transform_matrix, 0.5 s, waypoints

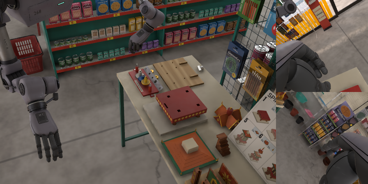R 517 -362 267, 18 -28 -94, 96 -16 23, 96, tips 15 -12 123, 26 105 124, 5 106 125, -16 106 122, -40 102 103. L 249 382 197, -8 0 -100, 30 95 -2, 15, tips 15 -32 124, 22 -62 124, 5 -63 125, -11 -40 66, -27 -37 59. Base. Camera 1129 -597 1065, -49 56 -67, 75 67 1
right matrix: 0.210 0.961 0.181 0.517 0.948 -0.155 -0.278 -0.362 -0.239 0.230 -0.944 0.267; gripper: 0.096; thumb: 0.015 -0.012 0.123; index: 0.026 0.105 0.124; middle: 0.005 0.106 0.125; ring: -0.016 0.106 0.122; little: -0.040 0.102 0.103
left matrix: -0.951 0.300 -0.077 0.249 0.301 0.954 -0.002 0.382 0.073 -0.025 -0.997 0.197; gripper: 0.015; thumb: 0.015 -0.032 0.124; index: 0.022 -0.062 0.124; middle: 0.005 -0.063 0.125; ring: -0.011 -0.040 0.066; little: -0.027 -0.037 0.059
base: 0.000 0.000 0.000

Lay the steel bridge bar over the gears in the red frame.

right matrix: 0.210 0.961 0.181 0.516 0.948 -0.155 -0.278 -0.363 -0.239 0.230 -0.943 0.267
left matrix: -0.914 -0.326 -0.243 0.270 -0.328 0.944 -0.033 0.407 0.240 0.050 -0.969 0.167; thumb: 0.015 -0.030 0.125; index: 0.022 -0.063 0.125; middle: 0.005 -0.064 0.126
